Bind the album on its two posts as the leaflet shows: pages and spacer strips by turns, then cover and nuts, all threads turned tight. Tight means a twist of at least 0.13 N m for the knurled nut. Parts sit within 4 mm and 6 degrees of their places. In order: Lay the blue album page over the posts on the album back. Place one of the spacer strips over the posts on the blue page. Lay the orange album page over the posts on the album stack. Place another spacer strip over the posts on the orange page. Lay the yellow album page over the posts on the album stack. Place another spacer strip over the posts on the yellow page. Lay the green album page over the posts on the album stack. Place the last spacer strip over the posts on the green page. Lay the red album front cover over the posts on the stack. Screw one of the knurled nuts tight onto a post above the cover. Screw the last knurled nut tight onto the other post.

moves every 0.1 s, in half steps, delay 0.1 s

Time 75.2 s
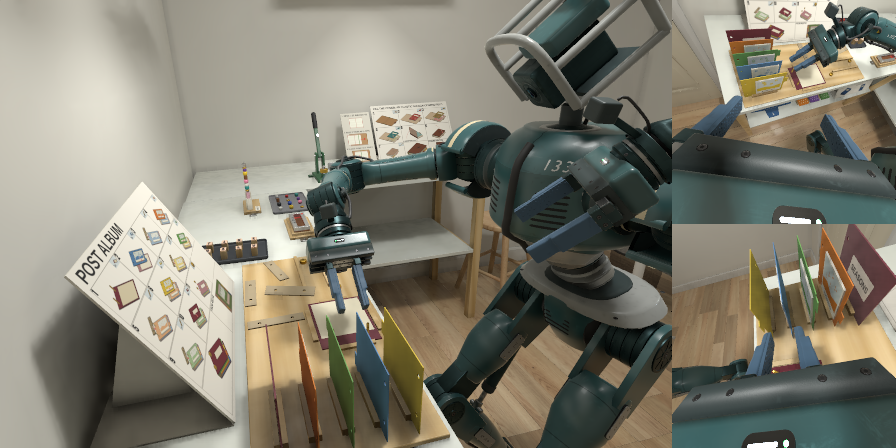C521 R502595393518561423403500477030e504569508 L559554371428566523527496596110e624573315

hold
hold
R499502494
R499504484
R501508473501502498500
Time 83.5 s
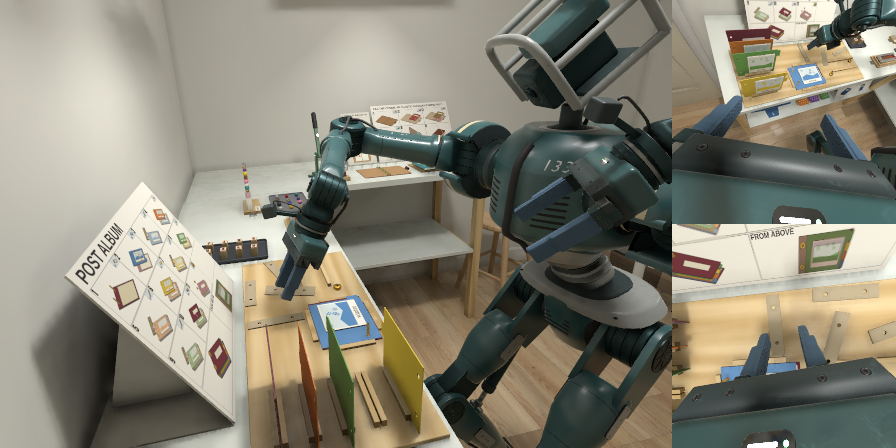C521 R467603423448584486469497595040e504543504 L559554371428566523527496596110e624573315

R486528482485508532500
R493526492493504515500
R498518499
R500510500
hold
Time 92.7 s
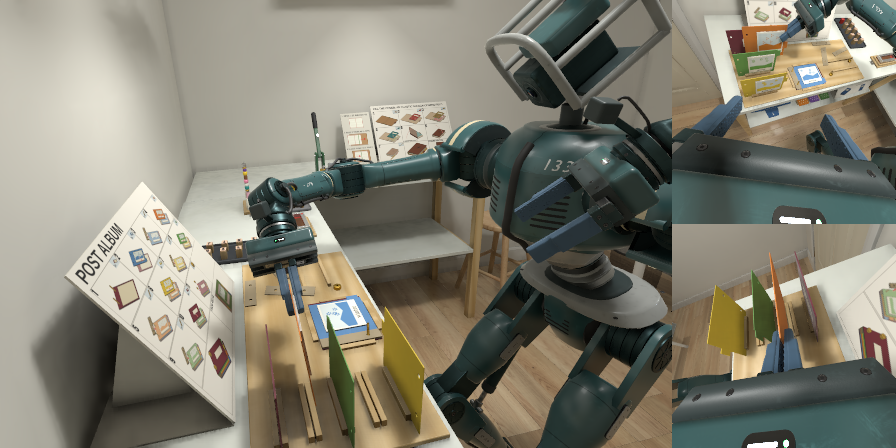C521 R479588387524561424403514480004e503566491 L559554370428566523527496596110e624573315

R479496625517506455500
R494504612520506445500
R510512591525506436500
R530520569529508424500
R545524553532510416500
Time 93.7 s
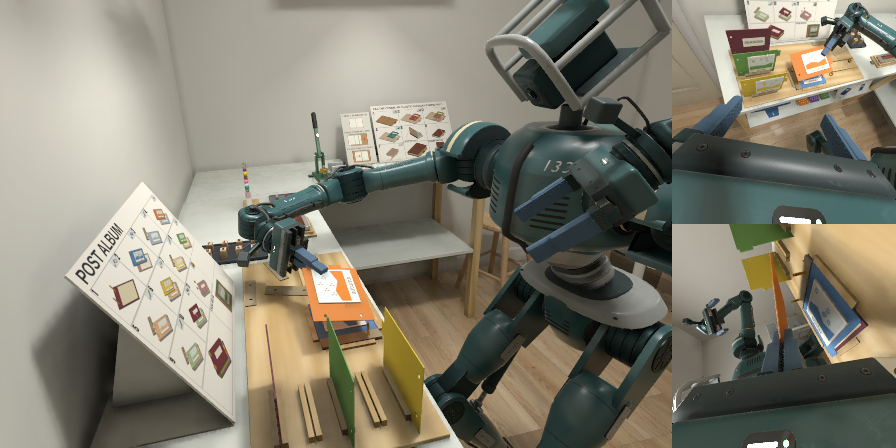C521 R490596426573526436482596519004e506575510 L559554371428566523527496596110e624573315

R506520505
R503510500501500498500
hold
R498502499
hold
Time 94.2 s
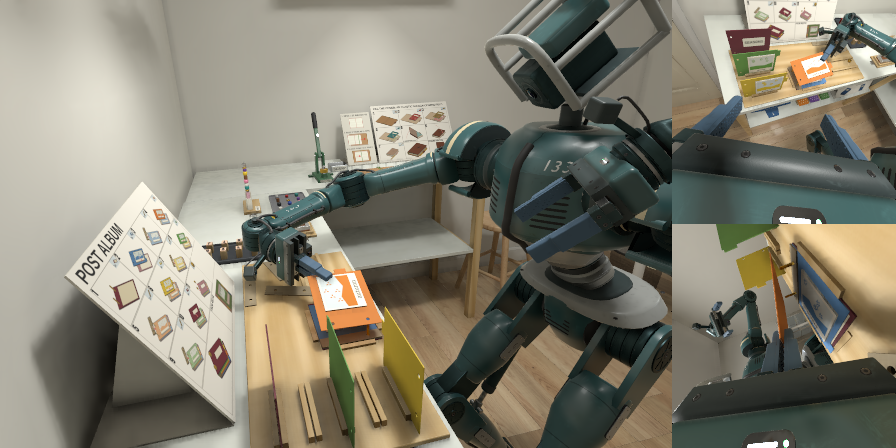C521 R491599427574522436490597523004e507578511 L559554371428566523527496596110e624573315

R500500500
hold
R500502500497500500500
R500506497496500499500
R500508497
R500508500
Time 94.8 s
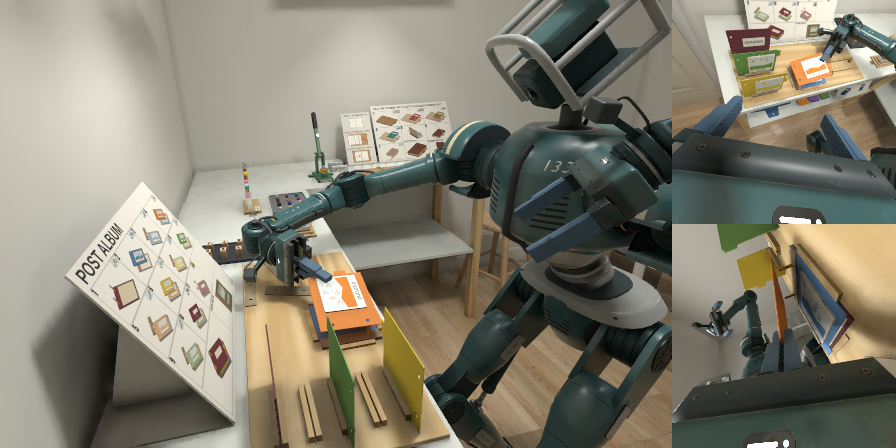C521 R491600427574521436491597521004e507579510 L559554371428566523527496596110e624573315

R500510500503500500500
R501514498504500501500
R501514498506500502500
R501510498509500502500
R502508497510500503500
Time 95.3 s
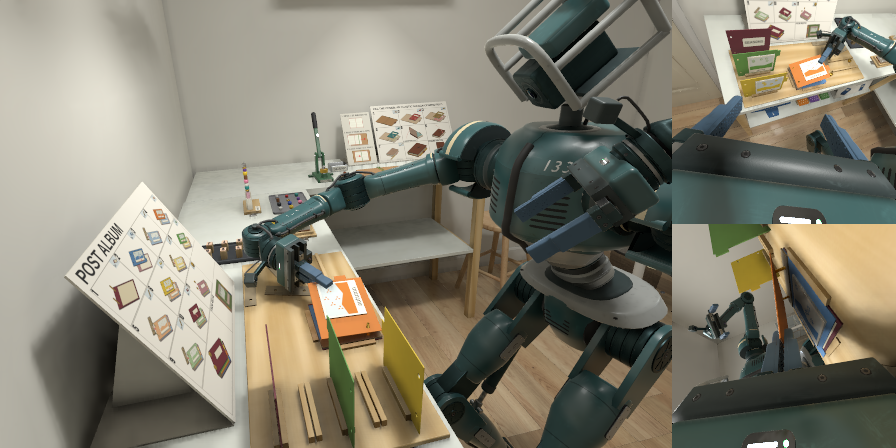C521 R491603427574523437490597524004e507580509 L559554371428566523527496596110e624573315

R502506497510500503500
hold
hold
hold
R500502500502500501540
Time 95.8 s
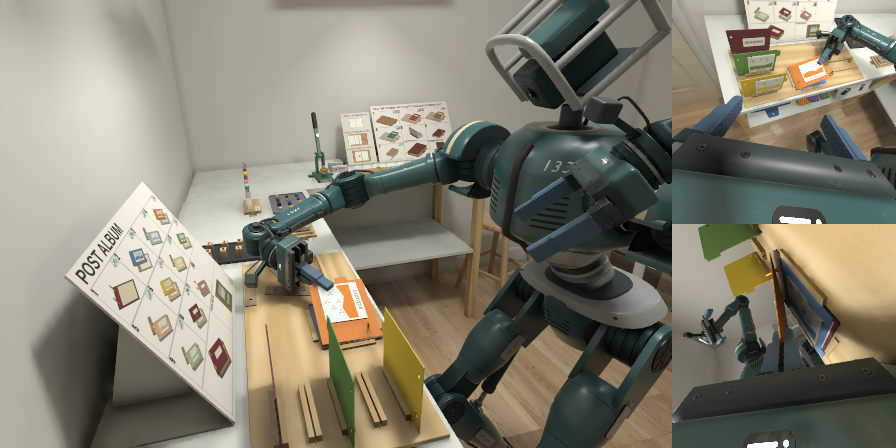C521 R492604426574527438489595529004e507579509 L559554371428566523527496596110e624573315

R500502500502500501540
R500502500500500500540
R500500500500500500540
R500500500500500500532
hold
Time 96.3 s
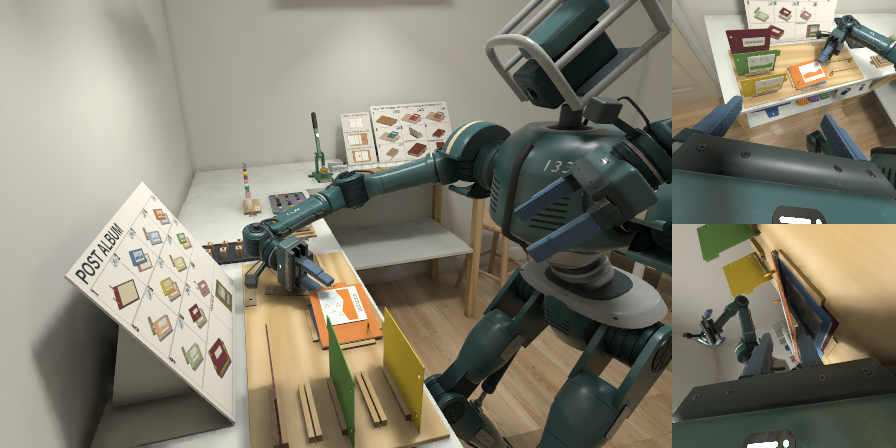C521 R492604426574528438489595530038e507579509 L559554371428566523527496596110e624573315

hold
hold
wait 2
R499500504
R496498512
R492496524
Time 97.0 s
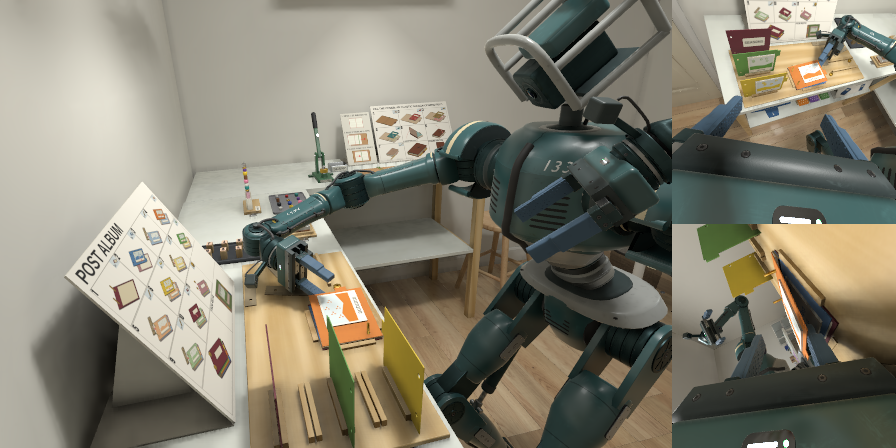C521 R492605427574528438489595530056e507579509 L559554371428566523527496596110e624573315

R487490536
R487480543502502501484
R486468545506504505500
R482464539518512509500
R477472533535522514500
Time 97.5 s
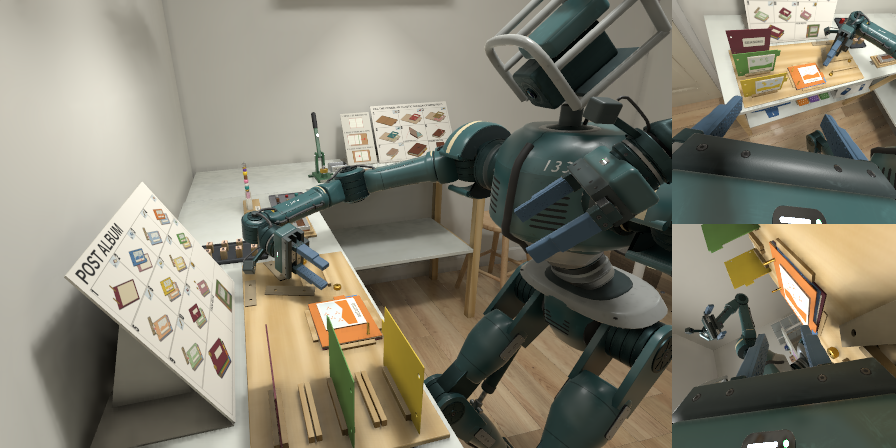C521 R489600436572530438488594532042e508576516 L559554371428566523527496596110e624573315

R472490529550532521500
R468506528562540528500
R465516529568546530500
R463516532569546531500
R463516535571546532500e500438500
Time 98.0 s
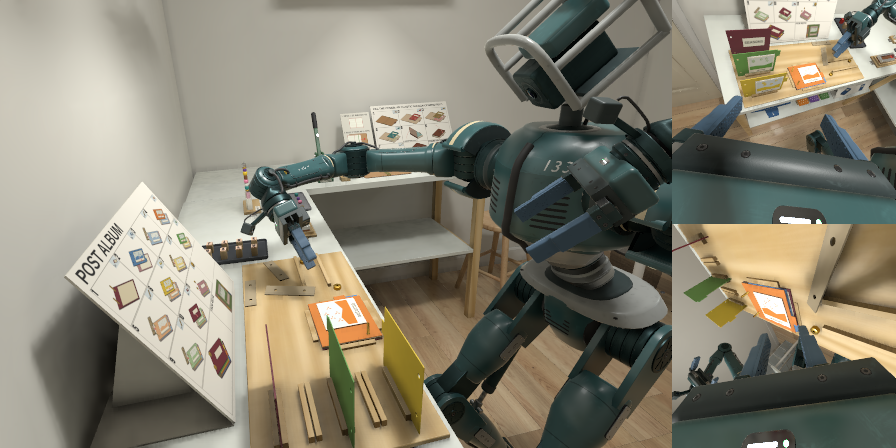C521 R481598444543571444489566575040e510562528 L559554371428566523527496596110e624573315

R463512537571548532500
R464510540568550533500
R461508543565552533500
R461506543559554538500
R460504545551556545500
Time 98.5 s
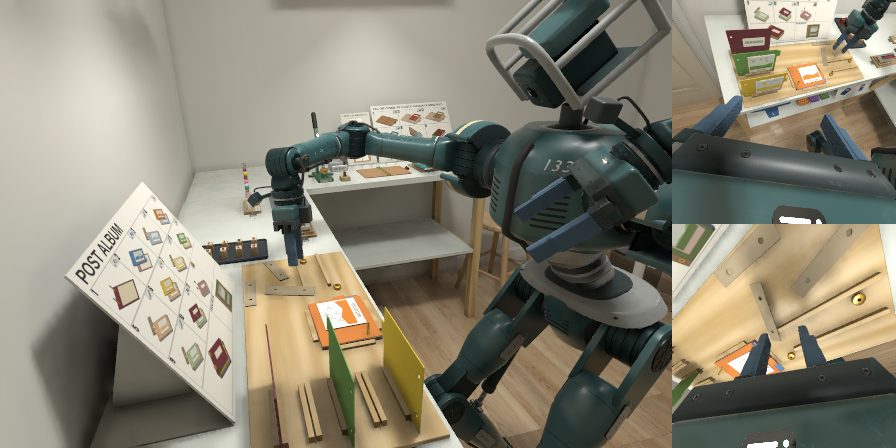C521 R472601455502600491520509598040e509548524 L559554371428566523527496596110e624573315

R459502546545558550500
R459500546541560552500
R460502545538560552500
R463502545536558551500e488494440
R471510538531548545500
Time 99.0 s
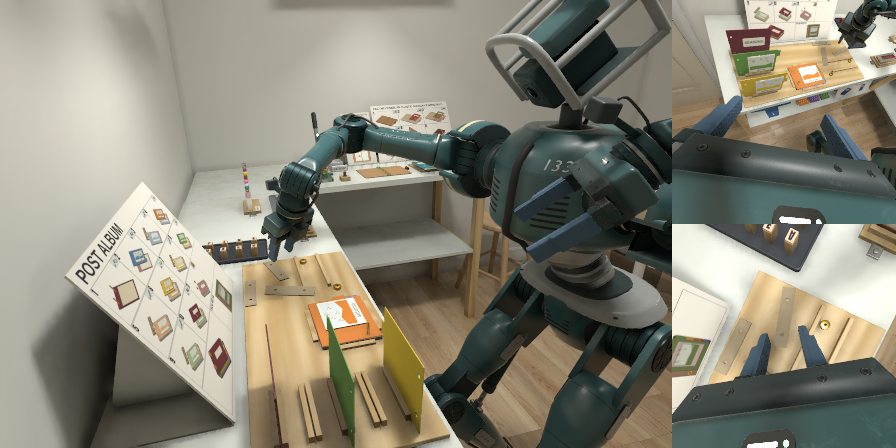C521 R460602469467583545573493567040e505542510 L559554371428566522527496596110e624573315

R482520526523534533500
R491528515514520518500
R495526506507510508500
R499518502
R502510501
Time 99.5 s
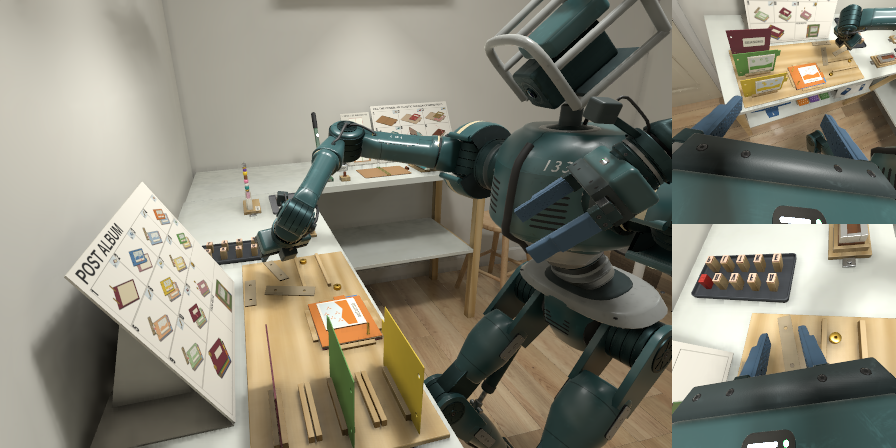C521 R456607474464566565588501548040e504546503 L559554371428566523527496596110e624573314

hold
hold
hold
R500514500
R500530500500498500500
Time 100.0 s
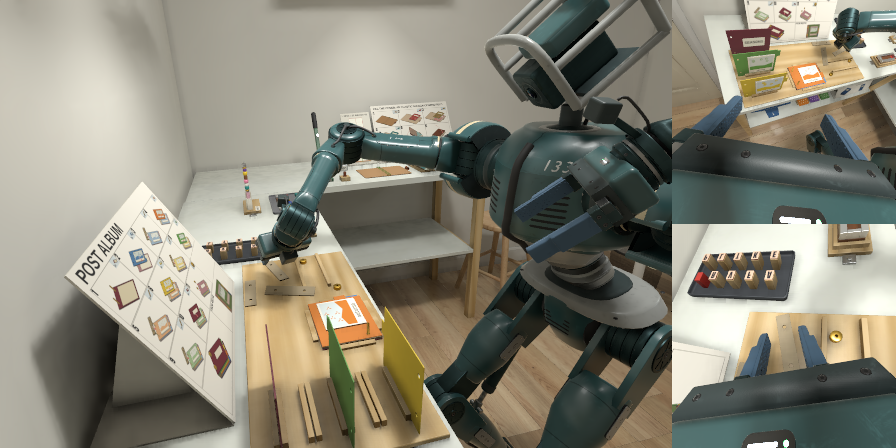C521 R457609474464567565588501548040e504547503 L559554371428566523527496596110e624573315

R500532500
R500522500499498502460
R500512500
hold
hold
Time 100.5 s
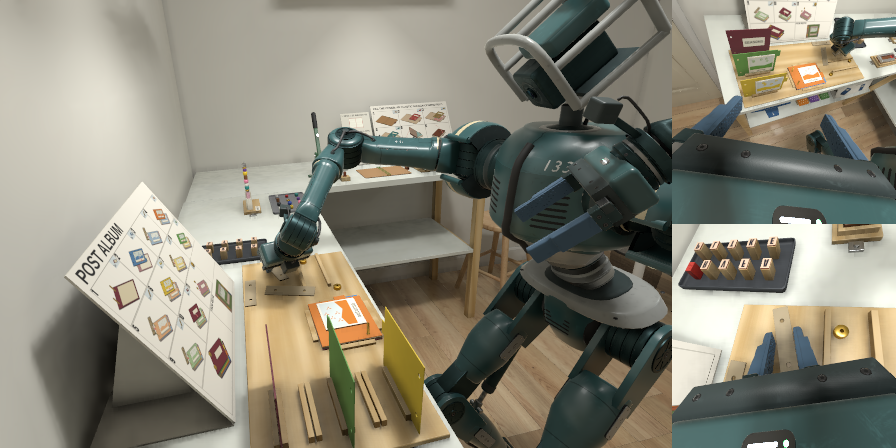C521 R457613474462566565587501549023e503549502 L559554371428566523527496596110e624573315

hold
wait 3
R500490500
R501474498
R508458486500492500500
R519452466501480498500
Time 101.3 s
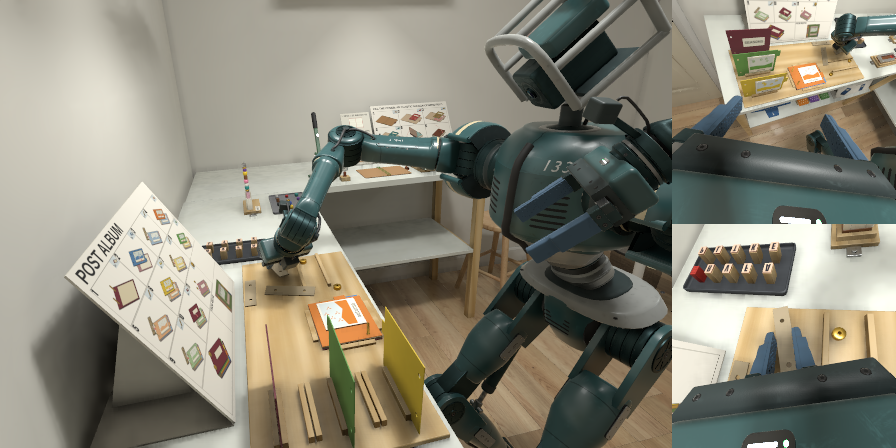C521 R457610474462567564587502550023e503548503 L559554371428566523527496596110e624573315

R536460437501464498500
R550474412500452500500e503474477
R561488395500444500500e503476464
R566494386500438500500e503480457
R568496383500436500500e503486454
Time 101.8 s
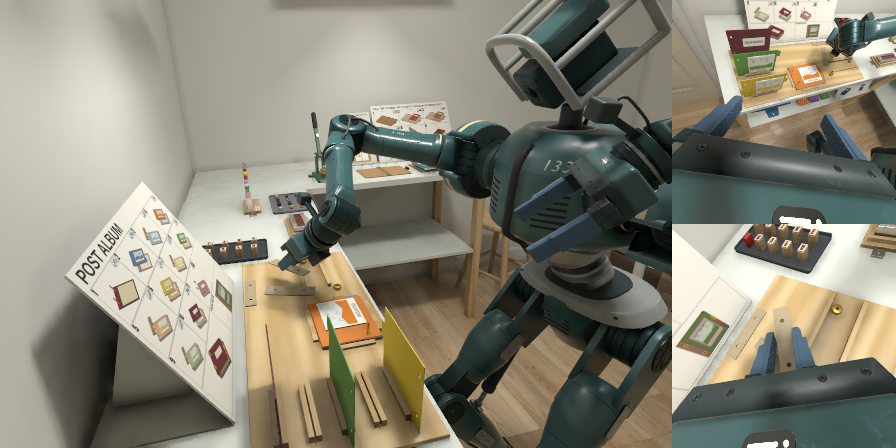C521 R469602452440566545560501580023e504541499 L559554371428566523527496596110e624573315

R568496383500436497500e505488451
R571498383500438497500e506488449
R572498384498438499500e509490446
R573498387500440500500
R569500394500444500500
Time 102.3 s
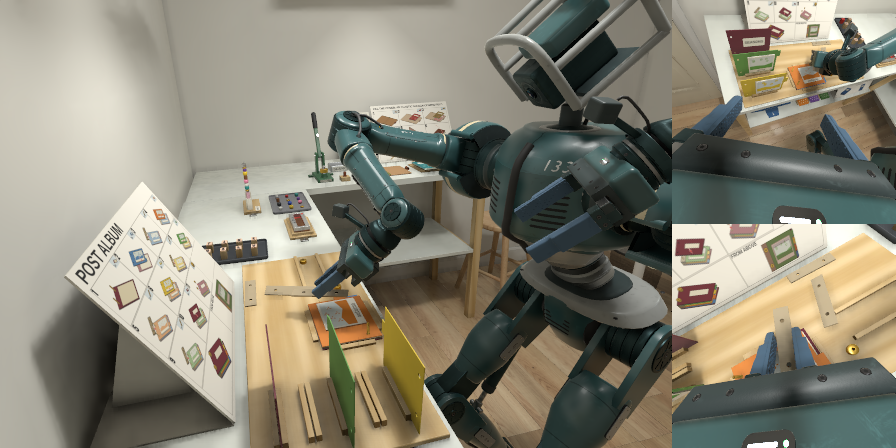C521 R487601420425566504506500600023e506538485 L559554371428566523527496596110e624573315

R558506413498458499500
R544510433498472499500
R526512460
R514508478
R506504492
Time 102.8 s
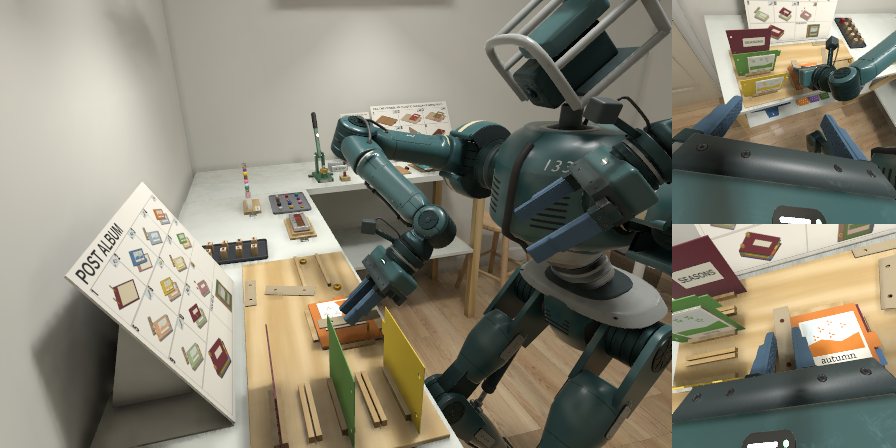C521 R498603402427567484478500598023e508539473 L559554371428566523527496596110e624573315

R501502498e502494497
R499502502500498500500
R500500500
hold
hold
R499504502497500500500
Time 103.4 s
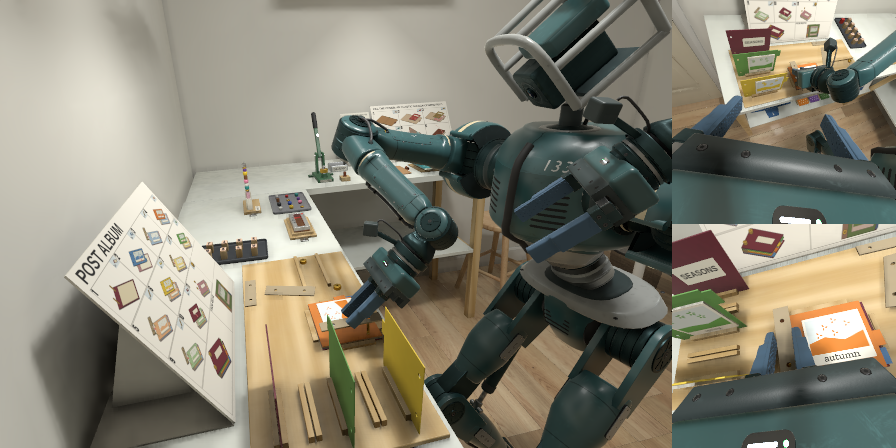C521 R499604401427567483477500597023e508539472 L559554371428566523527496596110e624573314

R499506502
R499510502497498500500
R500510500
R500512500
R500514500
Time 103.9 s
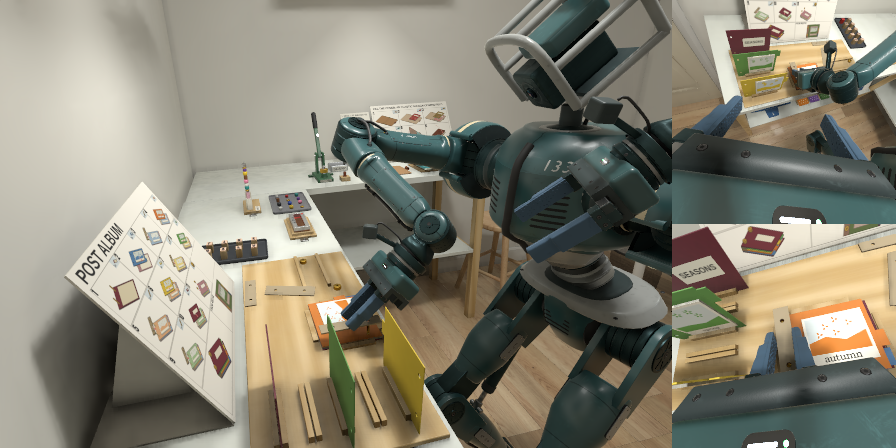C521 R499605401427566481476502597023e508540473 L559554371428566523527496596110e624573314

R500520500
R500524500
R500518500
hold
hold
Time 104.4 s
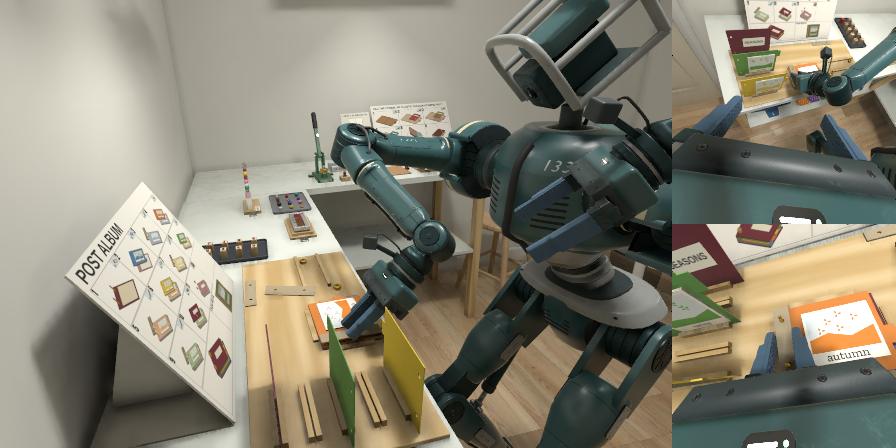C521 R499610401427566481476502597023e507543472 L559554371428566523527496596110e624573314

hold
R500500500500500500511
hold
hold
hold
R500492500
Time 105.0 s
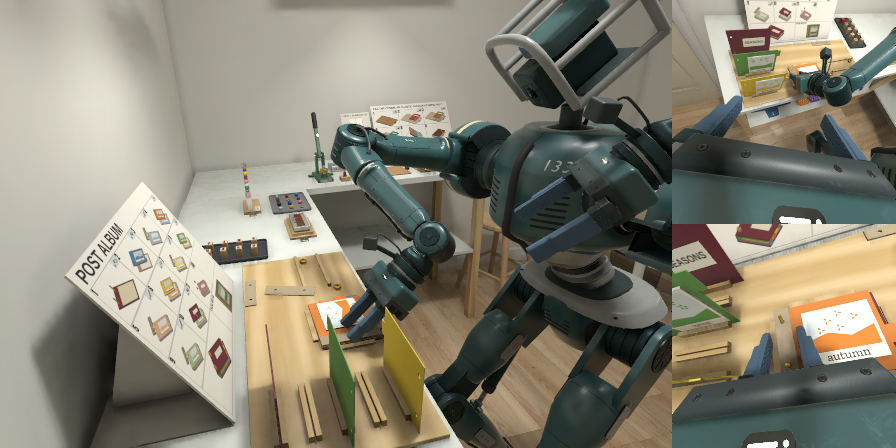C521 R499610401427566481476502597034e507543472 L559554371428566523527496596110e624573314

R503480500501498498500
R504464498505488494496
R508452496510472487500
R512448494515454481500e496456563
R518454494522436472500e495462578
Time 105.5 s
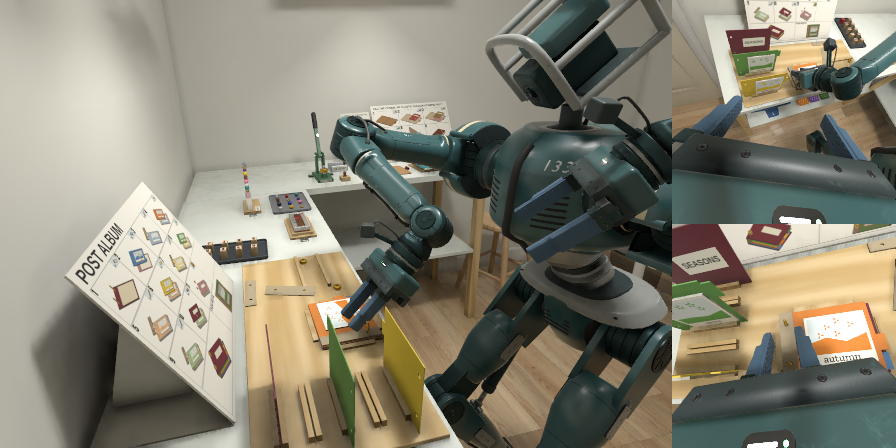C521 R500603401433570477467500594030e507538477 L559554371428566523527496596110e624573314

R522462494523422470500e495478578
R523466493515418474500e494496569
R523476490501418483500
R521486489484418495500
R519496489470420502500
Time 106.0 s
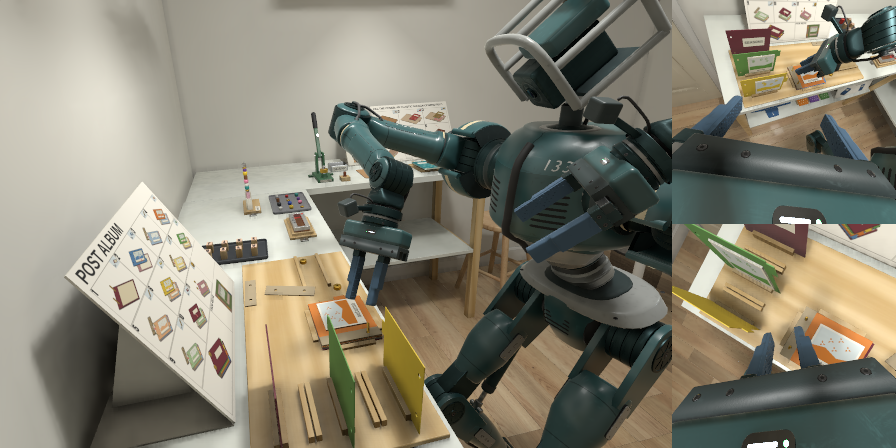C521 R505594399474586456415502552030e506535495 L559554371428566523527496596110e624573315

R520500488462426506500
R518502486459434506500
R518504481464446507500
R516506477472460506500
R513508477485476503500e497532488
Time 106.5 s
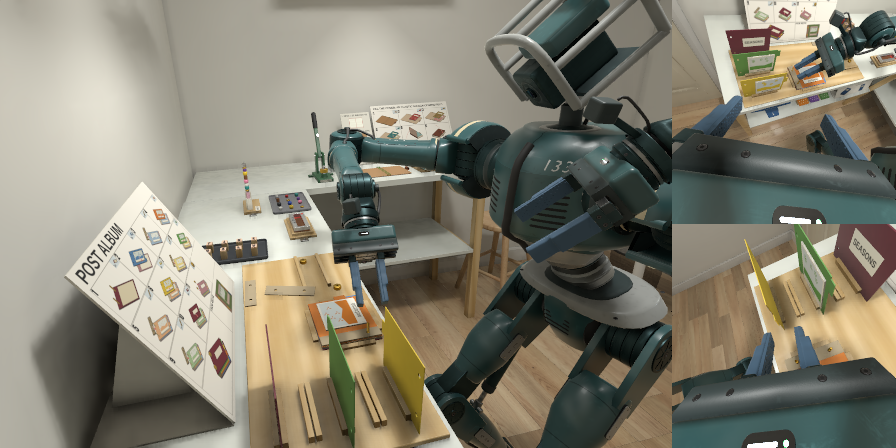C521 R511594394511565425401501487030e504555510 L559554371428566523527496596110e624573315

R508508483494488501500e498512483
R505506491
hold
hold
hold
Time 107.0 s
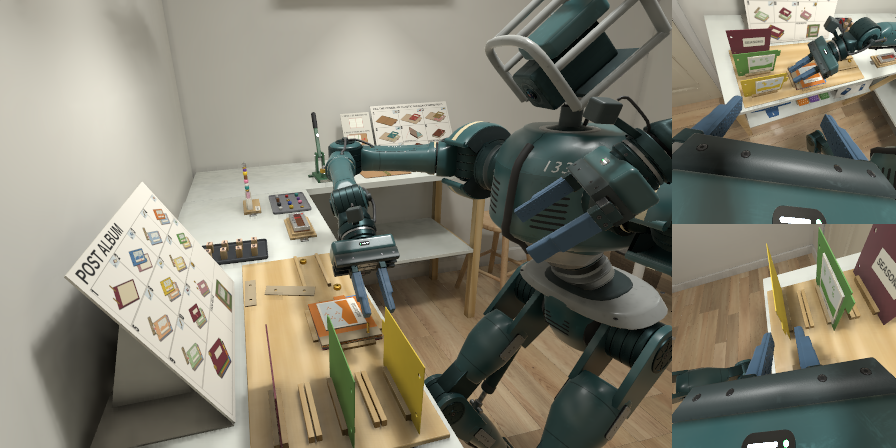C521 R512595391517562423402500478030e504557508 L559554371428566523527496596110e624573314

R501502493
R504506482
R507512468
R510514457
R509512459
R508510471499500502470
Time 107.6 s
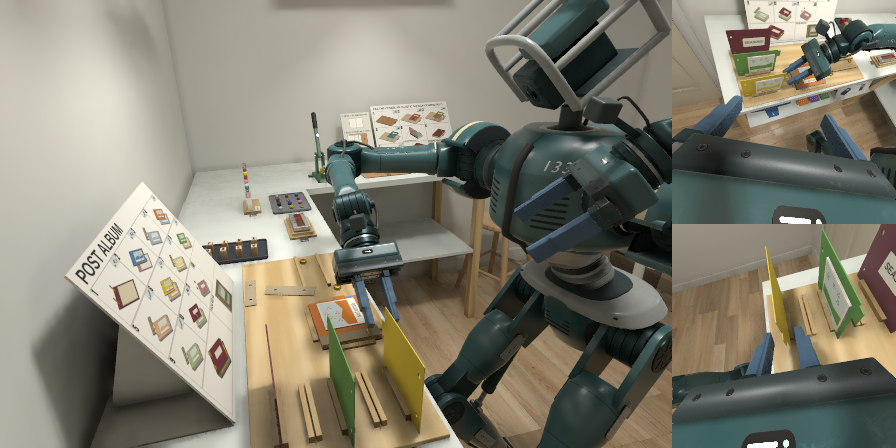C521 R513598385517562423402500478030e503557501 L559554371428566523527496596110e624573314

R504506485
hold
hold
R500500500
hold
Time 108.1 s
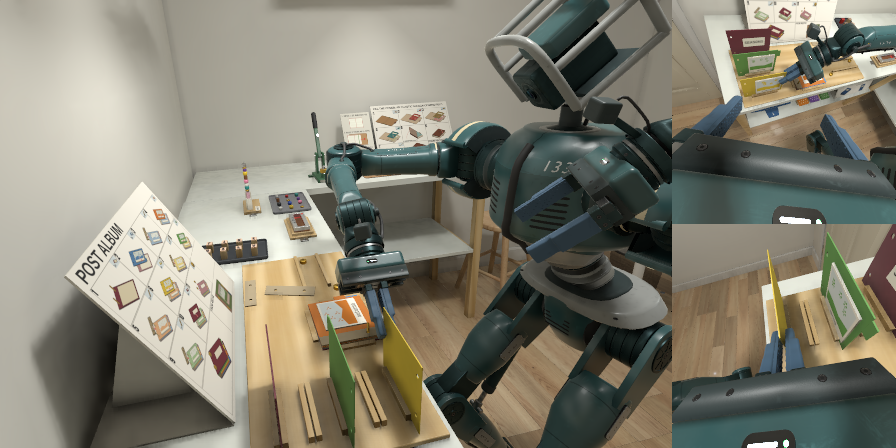C521 R514599381516562423402499478005e503558497 L559554371428566523527496596110e624573314

hold
hold
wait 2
R497500498
hold
hold
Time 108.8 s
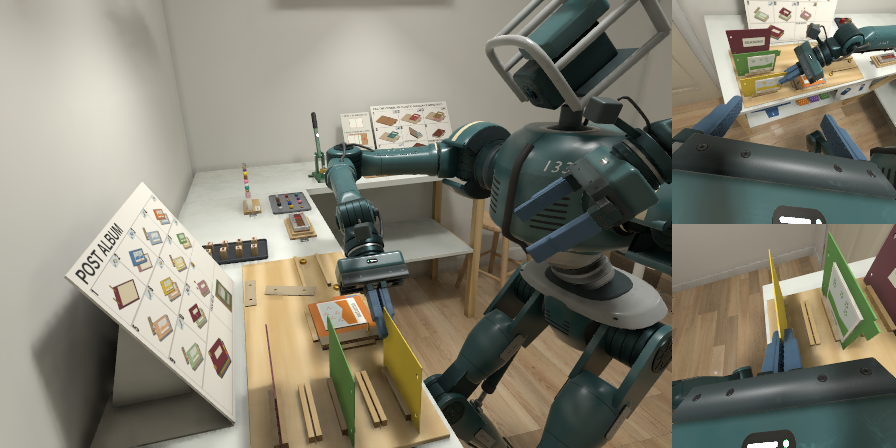C521 R514599381517562423403500478004e502558497 L559554371428566523527496596110e624573314

hold
R496484502
R495468506500502500500
R492454527502502494500
R488450551505504486500
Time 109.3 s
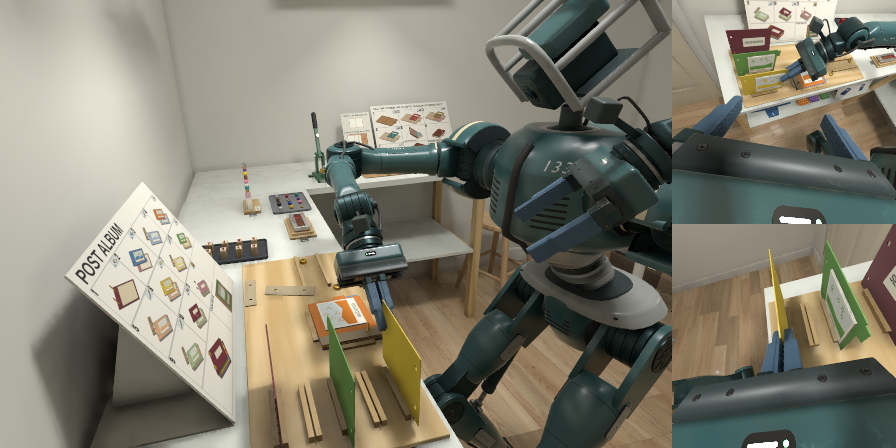C521 R513593383518562424402501479004e503556500 L559554370428566523527496596110e624573314

R483464583510504475500
R479480608513504467500
R475492623515504461500e522516598
R473498623517504455500e525514588
R471504606520504445500
